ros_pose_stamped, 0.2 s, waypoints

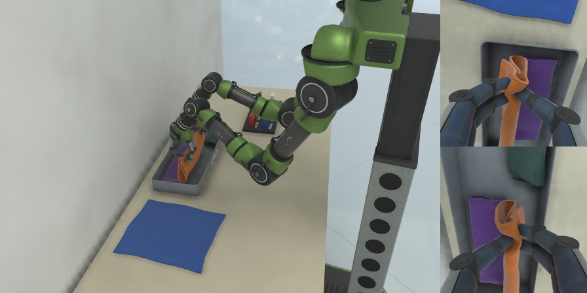R 667 -147 147, -1 0 -100, -96 -30 1, 4, tips 0 -9 145, 12 12 146, -12 11 146. L 632 59 147, 0 0 -100, 98 18 0, 5, tips 0 11 144, 12 -12 146, -12 -12 146. Base. Camera -76 1208 1080, 36 -75 -55, -91 -41 -4
right_pose: {position: {x: 0.6672, y: -0.1470, z: 0.1474}, orientation: {x: 0.805, y: -0.593, z: -0.003, w: 0.002}}
right_gripper: {position: 0.0039}
right_thumb: {thumb_x: 0.0000, thumb_y: -0.0092, thumb_z: 0.1449}
right_index: {index_x: 0.0115, index_y: 0.0122, index_z: 0.1460}
right_middle: {middle_x: -0.0115, middle_y: 0.0114, middle_z: 0.1459}
left_pose: {position: {x: 0.6316, y: 0.0587, z: 0.1470}, orientation: {x: -0.639, y: -0.769, z: 0.000, w: 0.001}}
left_gripper: {position: 0.0053}
left_thumb: {thumb_x: 0.0000, thumb_y: 0.0106, thumb_z: 0.1441}
left_index: {index_x: 0.0115, index_y: -0.0116, index_z: 0.1461}
left_middle: {middle_x: -0.0115, middle_y: -0.0119, middle_z: 0.1464}
base: {forward: 0.0000, left: 0.0000, turn_left: 0.000}

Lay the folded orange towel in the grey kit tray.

right_pose: {position: {x: 0.6792, y: -0.1457, z: 0.1164}, orientation: {x: 0.802, y: -0.597, z: 0.001, w: -0.001}}
right_gripper: {position: 0.0005}
right_thumb: {thumb_x: 0.0000, thumb_y: 0.0032, thumb_z: 0.1391}
right_index: {index_x: 0.0115, index_y: 0.0035, index_z: 0.1428}
right_middle: {middle_x: -0.0115, middle_y: 0.0019, middle_z: 0.1427}
left_pose: {position: {x: 0.6428, y: 0.0607, z: 0.1162}, orientation: {x: -0.639, y: -0.770, z: 0.000, w: 0.000}}
left_gripper: {position: 0.0005}
left_thumb: {thumb_x: 0.0000, thumb_y: -0.0004, thumb_z: 0.1393}
left_index: {index_x: 0.0115, index_y: -0.0029, index_z: 0.1425}
left_middle: {middle_x: -0.0115, middle_y: -0.0019, middle_z: 0.1425}
base: {forward: -0.0001, left: 0.0002, turn_left: 0.000}
